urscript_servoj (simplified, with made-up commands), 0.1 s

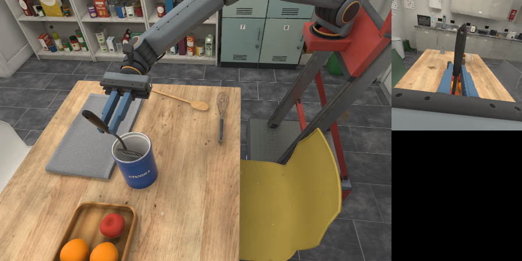R joints -32 61 55 97 53 -114, 742 679 315, 9 98 -17, 100 -9 -1, 19. Torso joints 606. Camera 452 1080 779, 11 -66 -74, -99 -12 -4
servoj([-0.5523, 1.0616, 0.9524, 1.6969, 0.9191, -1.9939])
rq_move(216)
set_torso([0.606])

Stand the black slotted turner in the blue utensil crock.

servoj([-0.5555, 1.1167, 0.9429, 1.7319, 0.9220, -2.0490])
rq_move(255)
